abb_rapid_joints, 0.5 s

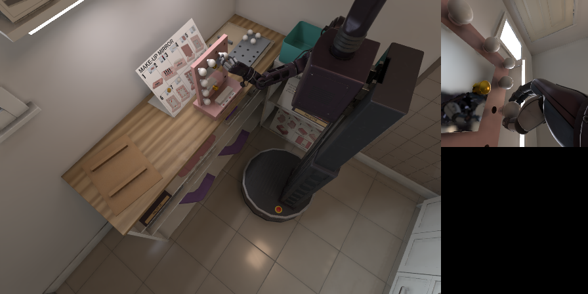R joints 9 34 -50 105 -119 -50 61, 479 -96 1079, 87 -32 36, 11 86 50, 27, tips 13 19 104, 20 58 105, 5 59 104, -9 36 47, -18 35 43. Torso joints 779. Base. Camera 74 592 1817, 24 -36 -90, -87 -50 -4
MoveAbsJ [9.5,33.8,-50.2,105.2,-118.9,-50.5,61.2], vmax, fine, tool0;
g_MoveTo 26.9;
Set_thumb [12.8,19.4,104.3];
Set_index [20.1,58.3,105.2];
Set_middle [5.1,59.5,104.4];
Set_ring [-8.6,35.8,46.8];
Set_little [-18.3,35.2,42.7];
Set_torso [778.9];
Set_base [0.0,0.0,0.0];

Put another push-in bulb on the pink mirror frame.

MoveAbsJ [10.7,32.9,-50.6,102.7,-120.0,-51.8,62.6], vmax, fine, tool0;
g_MoveTo 12.0;
Set_thumb [14.0,39.2,98.4];
Set_index [18.8,48.5,102.9];
Set_middle [5.0,50.1,100.8];
Set_ring [-8.7,36.0,46.5];
Set_little [-18.0,35.2,42.7];
